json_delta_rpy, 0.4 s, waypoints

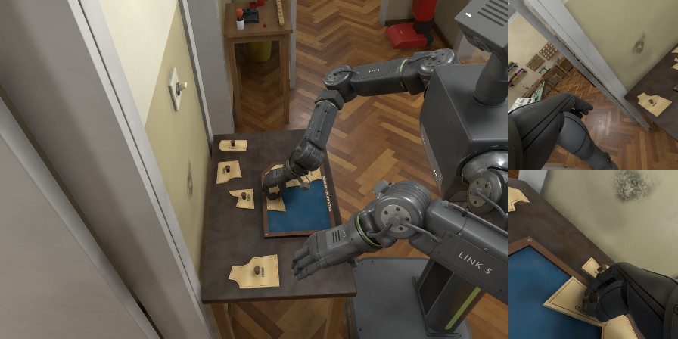R 519 -99 828, 4 -2 -100, 100 -3 4, 9, tips 13 29 104, 20 49 105, 6 50 105, -8 34 54, -18 33 49. L 413 338 1175, 0 0 -100, -100 0 0, 81, tips 13 10 103, 18 -89 104, 3 -90 105, -11 -90 102, -24 -88 86. Base. Camera 484 696 1806, 8 -68 -73, -100 -5 -6

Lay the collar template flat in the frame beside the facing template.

{"right": {"position": {"x": -0.3, "y": -0.1, "z": -1.1}, "grip": 0.15, "thumb": {"thumb_x": 0.0, "thumb_y": -1.2, "thumb_z": 0.2}, "index": {"index_x": 0.2, "index_y": 2.7, "index_z": 0.2}, "middle": {"middle_x": 0.0, "middle_y": 2.7, "middle_z": 0.1}, "ring": {"ring_x": -0.1, "ring_y": 0.1, "ring_z": 0.3}, "little": {"little_x": 0.0, "little_y": 0.0, "little_z": 0.2}}, "left": {"position": {"x": -0.1, "y": -0.1, "z": -0.1}}, "base": {"forward": 0.0, "left": -0.1, "turn_left": 0.0}}
